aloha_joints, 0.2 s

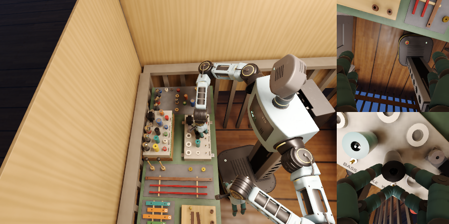R joints 58 48 -80 120 -115 88 -43, 372 -139 925, 0 1 -100, 40 -92 -1, 24, tips 19 -19 130, 19 21 131, -19 5 126, -19 -5 126. L joints 103 85 -88 133 -79 100 -41, 340 300 1119, 0 0 -100, 0 -100 0, 112, tips 19 66 131, 19 -66 131, -19 -66 131, -19 66 131. Torso joints 782. Base. Camera 537 432 2176, 0 -53 -85, -97 19 -12
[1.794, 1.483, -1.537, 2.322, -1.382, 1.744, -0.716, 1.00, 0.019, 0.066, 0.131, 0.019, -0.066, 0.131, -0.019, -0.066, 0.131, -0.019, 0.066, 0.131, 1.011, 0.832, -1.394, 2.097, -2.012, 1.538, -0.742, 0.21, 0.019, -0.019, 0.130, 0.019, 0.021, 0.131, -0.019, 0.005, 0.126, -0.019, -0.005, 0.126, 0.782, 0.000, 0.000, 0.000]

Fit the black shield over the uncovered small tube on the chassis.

[1.793, 1.482, -1.537, 2.321, -1.382, 1.744, -0.716, 1.00, 0.019, 0.066, 0.131, 0.019, -0.066, 0.131, -0.019, -0.066, 0.131, -0.019, 0.066, 0.131, 0.999, 0.828, -1.405, 2.085, -2.030, 1.522, -0.746, 0.08, 0.019, 0.014, 0.110, 0.019, -0.029, 0.092, -0.019, -0.027, 0.099, -0.019, 0.027, 0.099, 0.782, 0.000, 0.000, 0.000]
